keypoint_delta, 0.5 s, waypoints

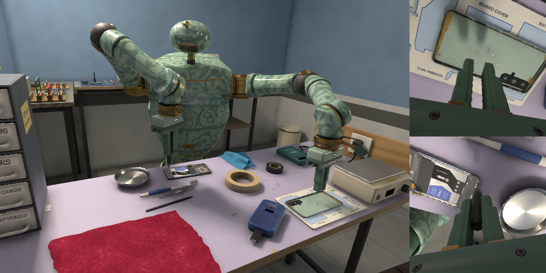R -98 316 725, -1 100 -1, -52 -1 -86, 11. L 354 366 629, 2 100 -7, -80 -2 -59, 12. Base. Camera 419, 2 34 94, 100 -5 0

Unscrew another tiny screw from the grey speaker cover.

R501507501494500490506500509 L500500500 B500500500
